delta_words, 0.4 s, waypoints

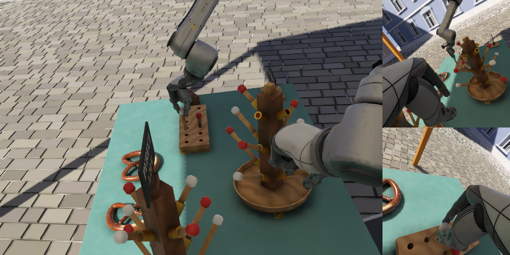R -113 644 1095, 0 100 0, -71 0 70, 4, tips 16 36 134, 17 67 135, 7 47 71, -11 45 63. L 128 450 514, 0 96 30, 50 25 -83, 12, tips 15 -31 134, 16 -71 136, 7 -47 80, -11 -44 71. Base. Camera 772, -7 54 84, 99 13 0

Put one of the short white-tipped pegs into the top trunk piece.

R right 29 up 57 near 73 tipaway 6 ccw 12 tipright 7 close 4t501514496i502488496m500500497r500502497 L near 1 open 1t500500500i500500500m500500500r500500500 B500500500
